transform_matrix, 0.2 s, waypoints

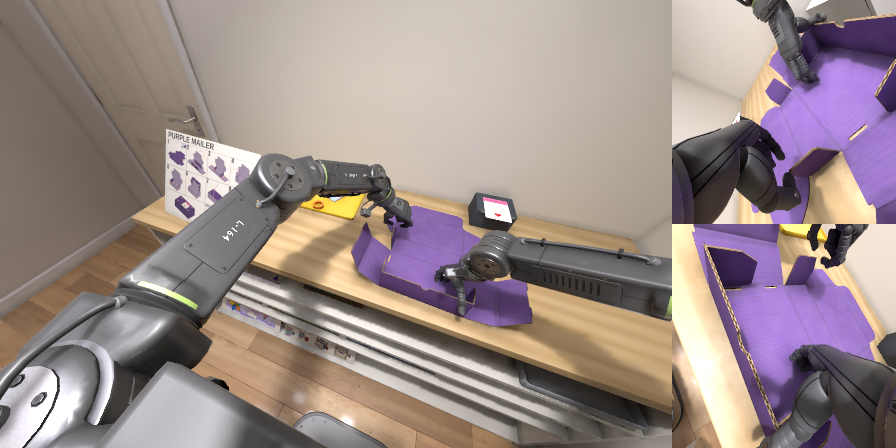R 502 -137 29, -35 -16 -92, 85 37 -39, 81, tips 15 -22 96, 18 101 96, 3 102 95, -10 99 96, -23 96 79. L 669 38 69, 26 2 -97, -7 100 0, 10, tips 14 -24 91, 14 -55 92, 5 -37 62, -9 -34 55, -18 -33 50. Base. Camera 126 30 568, 67 26 -70, 37 -93 0
right matrix: -0.402 0.846 -0.350 0.502 0.916 0.366 -0.165 -0.137 -0.011 -0.386 -0.922 0.029; gripper: 0.081; thumb: 0.015 -0.022 0.096; index: 0.018 0.101 0.096; middle: 0.003 0.102 0.095; ring: -0.010 0.099 0.096; little: -0.023 0.096 0.079
left matrix: -0.964 -0.072 0.256 0.669 -0.070 0.997 0.018 0.038 -0.257 0.000 -0.966 0.069; gripper: 0.010; thumb: 0.014 -0.024 0.091; index: 0.014 -0.055 0.092; middle: 0.005 -0.037 0.062; ring: -0.009 -0.034 0.055; little: -0.018 -0.033 0.050
base: 0.000 0.000 0.000

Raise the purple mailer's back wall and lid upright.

right matrix: -0.402 0.836 -0.372 0.502 0.915 0.363 -0.173 -0.138 -0.010 -0.411 -0.912 0.018; thumb: 0.013 -0.024 0.096; index: 0.018 0.102 0.095; middle: 0.004 0.105 0.095
left matrix: -0.963 -0.081 0.255 0.671 -0.078 0.997 0.021 0.037 -0.256 0.000 -0.967 0.043; gripper: 0.006; thumb: 0.015 -0.025 0.091; index: 0.015 -0.050 0.092; little: -0.017 -0.033 0.050
